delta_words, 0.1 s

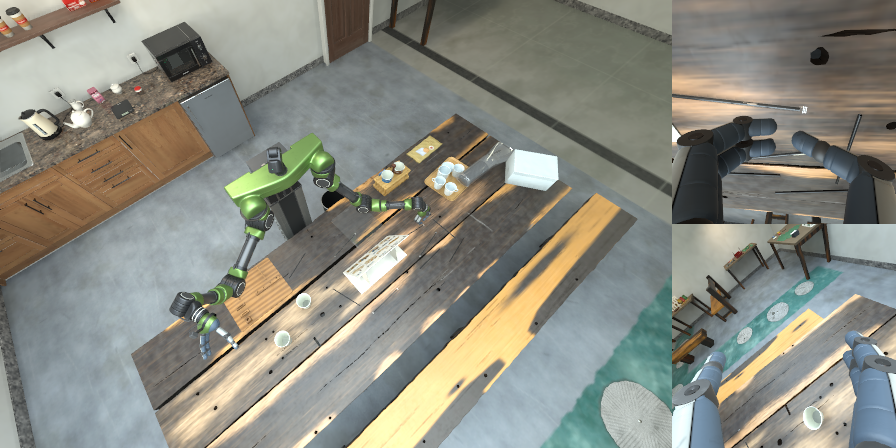R -529 1175 64, 36 51 -78, -91 37 -18, 126, tips 0 -75 146, 12 74 147, -12 74 147. L 494 1782 918, 5 97 -22, 86 7 51, 14, tips 0 16 129, 12 -15 131, -12 -15 131. Base. Camera 1850, -6 89 46, 100 6 0

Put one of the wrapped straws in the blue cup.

R right 0t500500500i500500500m500500500 L right 8 down 11 near 25 tipaway 11 cw 19 close 1t500500500i500500500m500500500 B500500500
